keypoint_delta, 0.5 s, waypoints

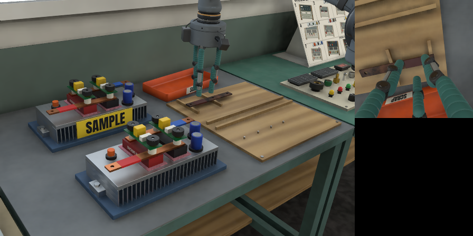R 98 427 1050, 0 100 -1, -36 -1 -93, 41. Camera 494, 3 45 89, 100 -6 0

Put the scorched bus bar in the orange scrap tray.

R501539500499500501500500501
